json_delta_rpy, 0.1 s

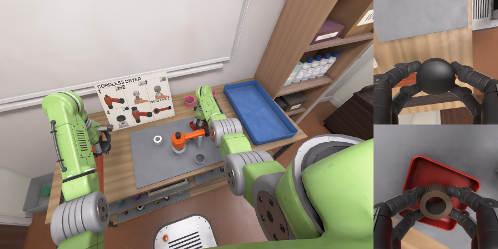R 636 -281 47, 0 0 -100, -65 76 0, 29, tips 19 -22 146, 18 23 146, -18 23 146, -18 -23 146. L 504 225 253, 0 -1 -100, -98 18 0, 40, tips 19 27 145, 18 -28 146, -18 -27 146, -18 28 146. Base. Head -17 53. Camera 105 -22 830, 57 -18 -81, -30 -95 0

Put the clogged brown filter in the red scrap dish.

{"right": {"position": {"x": 0.0, "y": 0.1, "z": -2.6}, "grip": 0.12}, "left": {"grip": 0.20}}
